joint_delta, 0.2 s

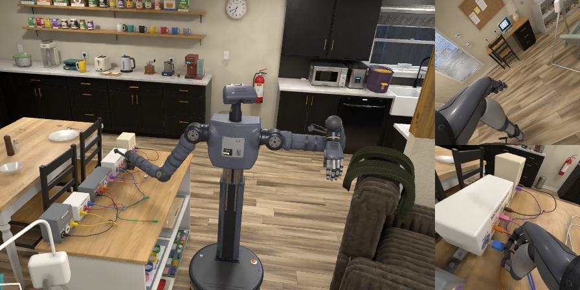R joints 7 31 122 75 -42 -63 70, -158 -763 31, 6 -40 -91, -100 1 -7, 0, tips 18 36 107, 19 53 108, 7 44 67, -10 41 60, -21 40 54. L joints 8 88 34 111 90 -95 20, 410 452 472, 0 0 -100, -100 0 0, 96, tips 15 12 123, 21 -106 124, 4 -106 125, -13 -107 122, -28 -104 102. Torso joints 803. Base. Camera 1800 85 1198, -90 -9 -42, -12 99 4

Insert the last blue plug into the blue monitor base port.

R498504501492500503503501t501503499i501496498m500500500r500500499l500500500 B500500500
